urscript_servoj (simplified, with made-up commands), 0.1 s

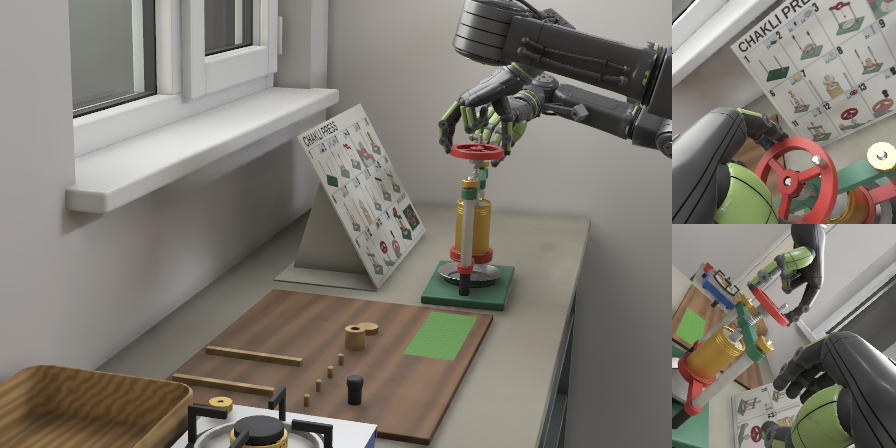R joints 54 30 -32 63 116 -84 -85, 554 -134 207, 11 59 -80, -15 80 58, 30, tips 15 25 124, 21 69 125, 4 70 125, -12 70 122, -28 72 109. L joints 104 18 -97 104 67 -100 113, 487 50 256, 1 1 -100, -87 -49 -1, 82, tips 15 0 124, 24 -97 125, 6 -96 125, -11 -43 56, -22 -42 51. Torso joints 406. Base. Camera -393 1657 588, 57 -78 -25, -80 -60 2
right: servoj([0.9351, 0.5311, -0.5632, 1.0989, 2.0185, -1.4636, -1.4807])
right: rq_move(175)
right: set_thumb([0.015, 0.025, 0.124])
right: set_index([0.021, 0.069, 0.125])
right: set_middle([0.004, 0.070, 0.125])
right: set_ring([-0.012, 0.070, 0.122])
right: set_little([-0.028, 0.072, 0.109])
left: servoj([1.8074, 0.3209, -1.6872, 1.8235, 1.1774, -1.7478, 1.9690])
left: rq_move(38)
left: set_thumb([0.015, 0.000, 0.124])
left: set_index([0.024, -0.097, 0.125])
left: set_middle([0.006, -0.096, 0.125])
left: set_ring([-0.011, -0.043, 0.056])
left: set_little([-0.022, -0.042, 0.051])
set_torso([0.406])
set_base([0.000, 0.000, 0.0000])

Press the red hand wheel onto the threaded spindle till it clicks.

right: servoj([0.9330, 0.5340, -0.5622, 1.1063, 2.0191, -1.4619, -1.4774])
right: rq_move(174)
right: set_index([0.021, 0.070, 0.125])
left: servoj([1.8101, 0.3207, -1.6851, 1.8262, 1.1812, -1.7536, 1.9678])
left: rq_move(76)
left: set_thumb([0.019, -0.055, 0.113])
left: set_index([0.021, -0.068, 0.125])
left: set_middle([0.006, -0.069, 0.121])
set_base([0.000, 0.000, 0.0003])
